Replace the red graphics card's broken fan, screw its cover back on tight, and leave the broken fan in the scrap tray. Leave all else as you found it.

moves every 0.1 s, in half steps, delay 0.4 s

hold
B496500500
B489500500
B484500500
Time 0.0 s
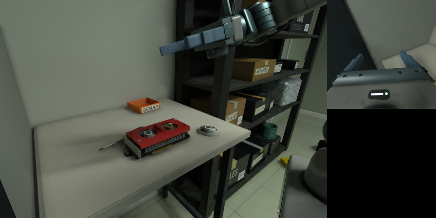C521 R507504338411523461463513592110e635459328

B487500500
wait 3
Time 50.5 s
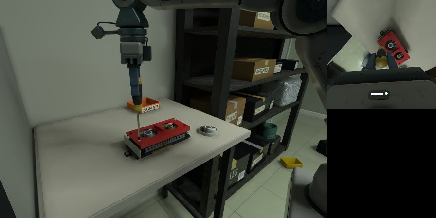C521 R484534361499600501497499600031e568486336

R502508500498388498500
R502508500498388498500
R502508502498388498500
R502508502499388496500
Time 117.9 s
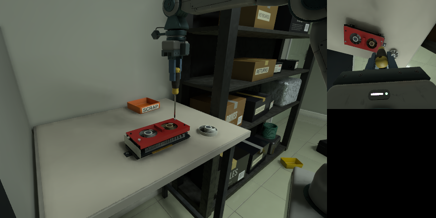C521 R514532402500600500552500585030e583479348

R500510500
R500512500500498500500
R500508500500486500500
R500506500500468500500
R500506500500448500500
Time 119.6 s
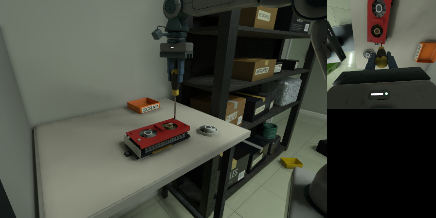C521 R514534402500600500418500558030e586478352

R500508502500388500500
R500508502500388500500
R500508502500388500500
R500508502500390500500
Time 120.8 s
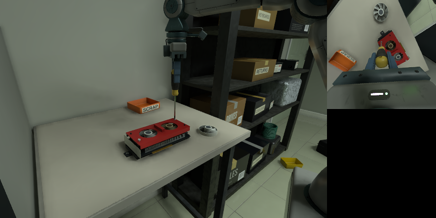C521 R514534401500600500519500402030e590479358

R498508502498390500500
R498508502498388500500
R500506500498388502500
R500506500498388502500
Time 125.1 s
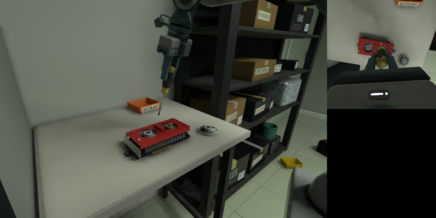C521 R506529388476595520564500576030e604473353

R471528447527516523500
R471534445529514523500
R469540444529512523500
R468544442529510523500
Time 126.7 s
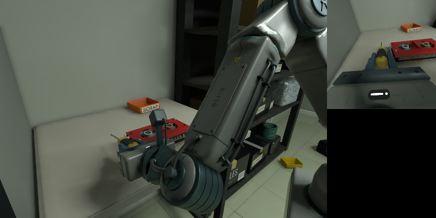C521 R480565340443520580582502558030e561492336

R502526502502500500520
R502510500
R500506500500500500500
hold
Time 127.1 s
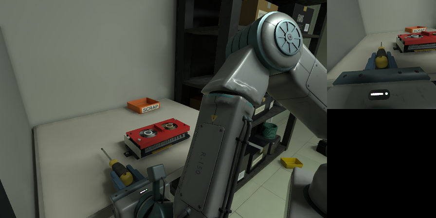C521 R476578333440507580580502560030e547506329

hold
hold
R502480500
R502460502
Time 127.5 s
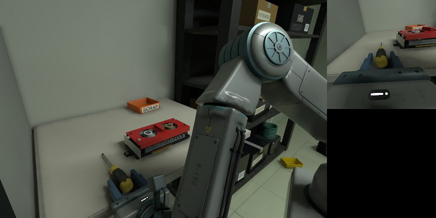C521 R476582333440506580580502560050e545509329

R506444515493500495500
R512438531485500490497
R520444550478502483500
R524460559471502479478
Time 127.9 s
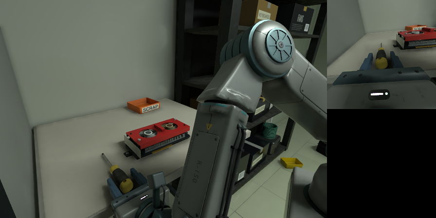C521 R476579333440506580580502560050e546508329

R524470563469500478500e588436555
R528472563469500476500e591442549
R530476563469500476500
R528478561467502478500
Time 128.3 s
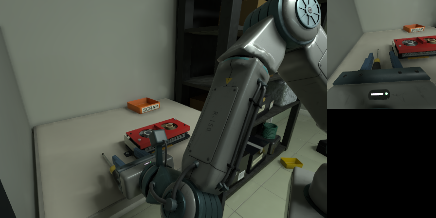C521 R479568340442521578580501559033e557495335

R528484563467502478500
R528488563469500476500
R530494561469500476500
R530498559469500478500
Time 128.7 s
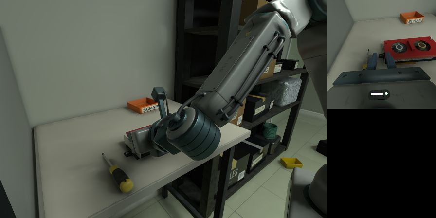C521 R485563353447547571580501559025e575483344

R528500559469500478500
R530502559469500478500
R529506555469500478500
R526510549471500479500
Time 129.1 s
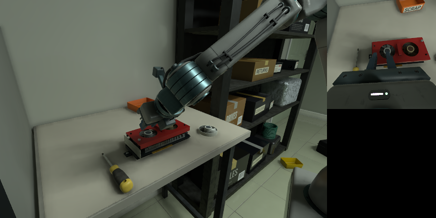C521 R491560366458570557581501559025e590476348

R518526534480500484500
R510542519489500491500
R505544507
R502534502
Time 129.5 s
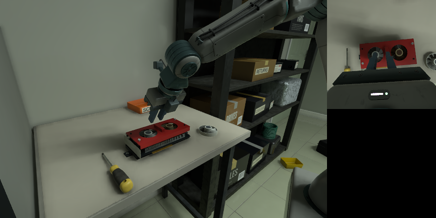C521 R496561377468585543581501559025e595476355

R500518498
R500506500
hold
hold
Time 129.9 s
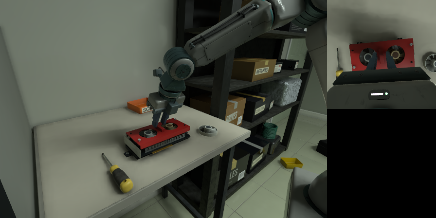C521 R499569382475591534581501558025e594479362

hold
R500504500e499502508
R500508500
R500512500
R500510500
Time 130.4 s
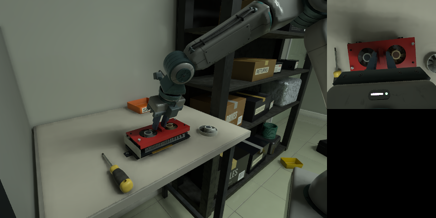C521 R499570382475591534581501558025e593479362

R500500500
hold
hold
hold
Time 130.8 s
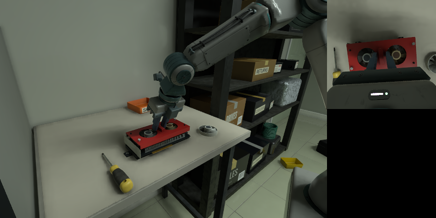C521 R499571382475591534581501558025e593479363

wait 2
R500496498500498500491
R500494498500498500487
R500496500500498500500
hold
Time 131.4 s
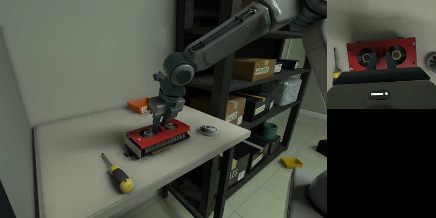C521 R499571382475591534581501558025e593480363

hold
R500498500500500500493
hold
hold
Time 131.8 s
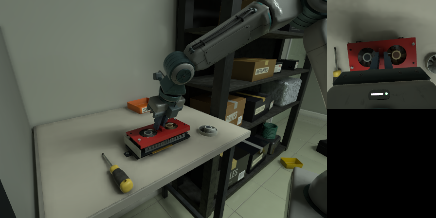C521 R499570382474591534580501560013e593479363

hold
R500498498
R502496498
R502494498
R502494498
R500492498
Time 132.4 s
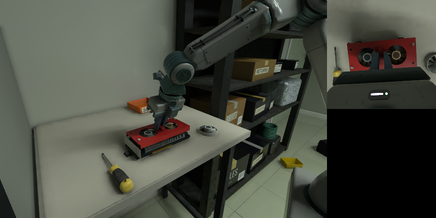C521 R499570382475591534580501560012e593479363

R500492498
R500492500
R500494500
hold
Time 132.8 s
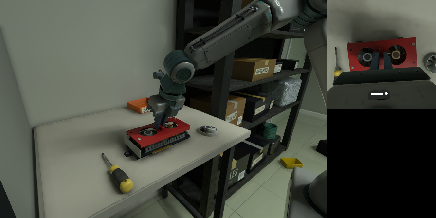C521 R499569382474591534580501560012e593479363

hold
hold
R500484502
R497468506
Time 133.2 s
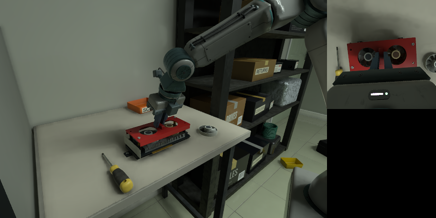C521 R498568382475591534580501559012e594479362

R483470526
R468484548
R457496562
R455498562
R455500562500502502500
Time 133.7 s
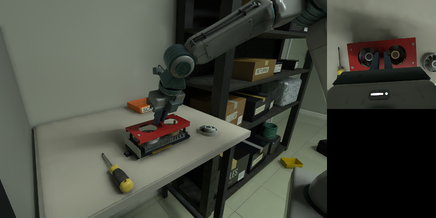C521 R498565382474591534580501560012e595478362

R455500562
R455500562
R457504562
R464520551
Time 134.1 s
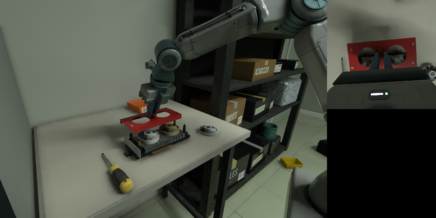C521 R490563393475591533580500559012e589483369

R473538540
R485554522
R495560507
R502552498
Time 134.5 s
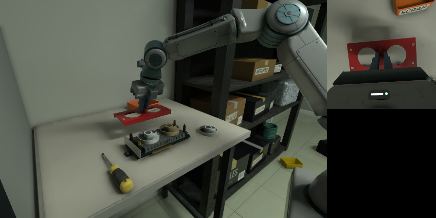C521 R481563406475591533581501559012e581491377

R502540500e493514511
R502528500e495512511
R500518500500500500515
R500506498
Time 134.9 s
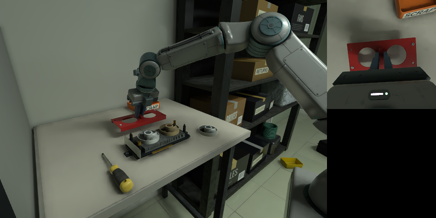C521 R477574412475591534581501559012e576497381

hold
hold
hold
hold
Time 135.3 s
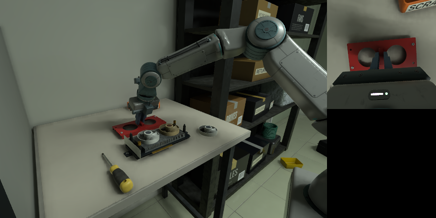C521 R477580412475591534581501559017e575499382

R500480502
R502460500
R504434498
R509426491500498500504
R535440473502492504500
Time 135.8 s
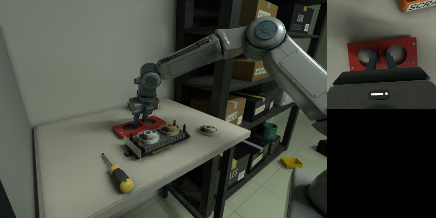C521 R477580412475591534581501559027e575499382

R564464451507486505505
R583482437509484507500
R586492431507482507505
R586500433507482507500
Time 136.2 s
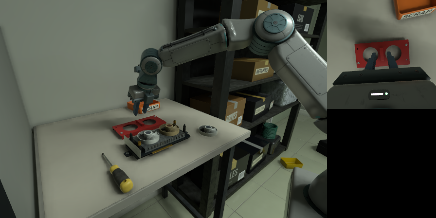C521 R479567410474590534580501560031e578496380

R583504437507484507500
R562520452505488505500
R540538469502492502500
R517544488502496500500
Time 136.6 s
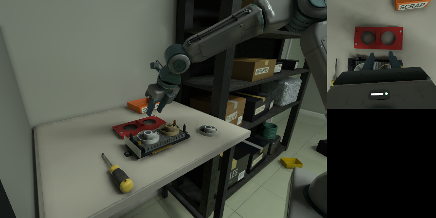C521 R496564398465587535572501569041e595481369

R505534495
R500520500
hold
hold
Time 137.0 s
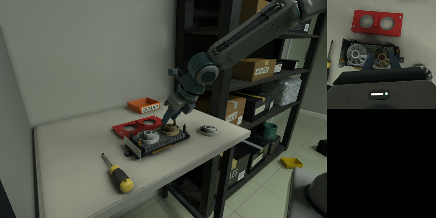C521 R507569389459584535566501575041e606474356

hold
hold
hold
hold
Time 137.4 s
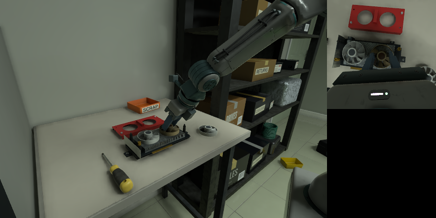C521 R507572389459584536566501575041e604474356

R500500500500498500481
hold
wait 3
R500500500500502500495
hold
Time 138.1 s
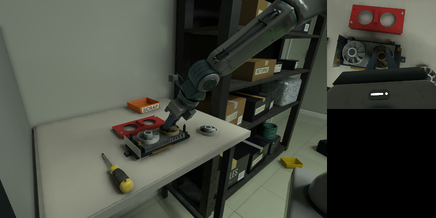C521 R507572389459584535566501575027e604474356

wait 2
R500488500
R500476500
R500462500
R499456506
R488458534500502500500e508502519
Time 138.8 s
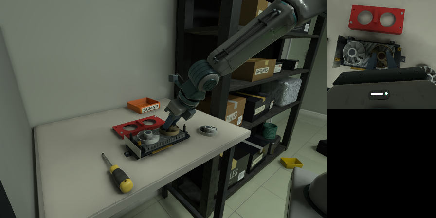C521 R507572389459584536566501575027e604474356

R476468566498506500500
R465484591498508500500
R462496600500510500500
R461502604502510500500
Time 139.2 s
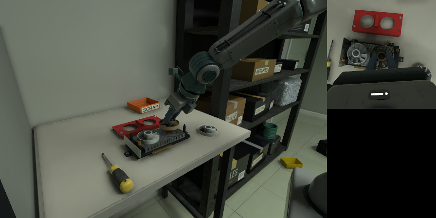C521 R507565389459584536566500575027e607473354

R461502606502510500500
R461502604502510502500
R461502602502512502500
R463502604502512500500
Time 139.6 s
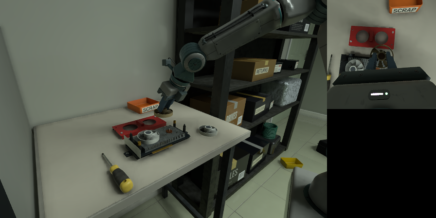C521 R501561405461584537570501571027e603478367

R463500604500510500500
R461502604500510502500
R461502602502510502500
R461502602502510500500
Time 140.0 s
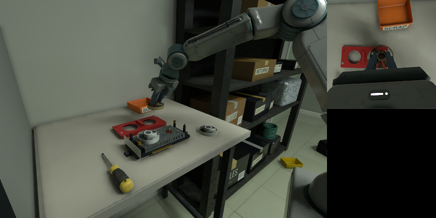C521 R493562427464584541576500566027e595487380

R462502600502510500500
R467508587502508502500
R474514566502506502500
R487520538
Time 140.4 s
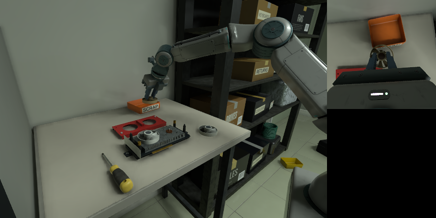C521 R485562449467584543580500560027e585501391

R494524515500502500500
R500514502
hold
hold
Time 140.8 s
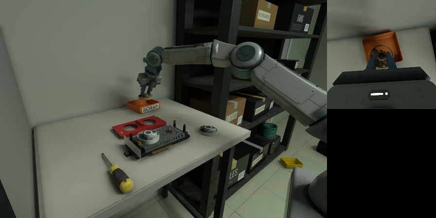C521 R478564465470584545583500555027e572517396

hold
R500518500
R500536500
R500550500
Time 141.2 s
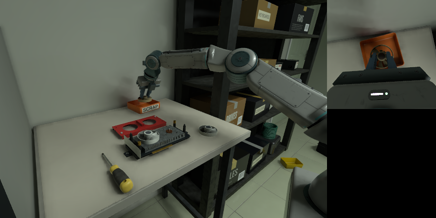C521 R477567469471584546584500554027e570520397

R502550500
R502540498
R500526500500500500516
Re503508506
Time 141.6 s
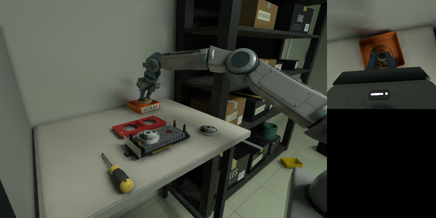C521 R477571469471584546584500554027e570521397

R500504500
hold
hold
hold
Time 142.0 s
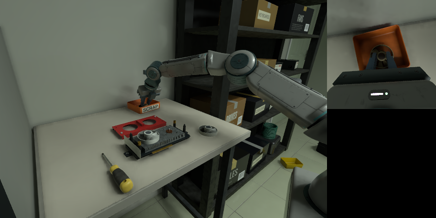C521 R477579469471584546584500554027e571522399

R500482500
R500462500
R500440498
R498434498
R498442500
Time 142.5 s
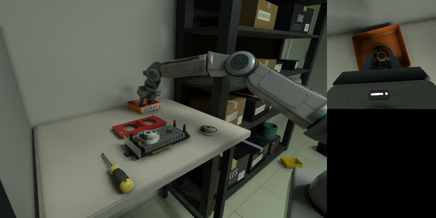C521 R477580469471584546584500554043e571523399

R500462500
R502482502
hold
hold
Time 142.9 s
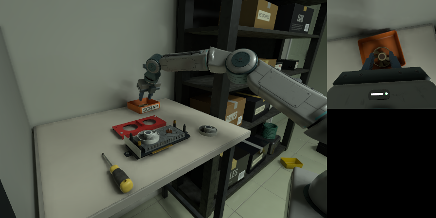C521 R477569468471584546584500554043e571521398

hold
B496500500
B483500500
B467500500
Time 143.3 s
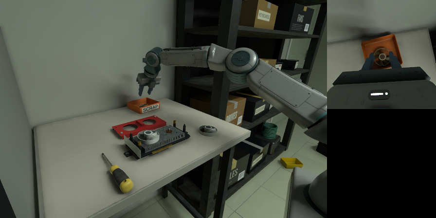C521 R477564468471584546584500554043e570520397

B456500500
B457500500
B467500500
B484500500
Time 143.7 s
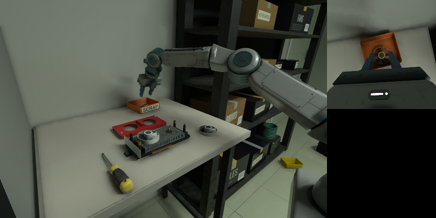C521 R480565466471584545584500554043e572520395

hold
hold
hold
hold
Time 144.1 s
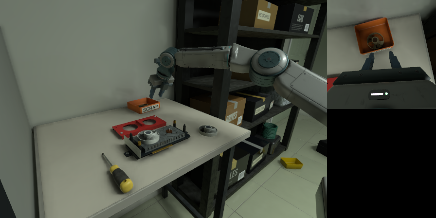C521 R493564456471584546584500554043e585520385

hold
R513500488
R529500472498500498500
R550496451496500497500
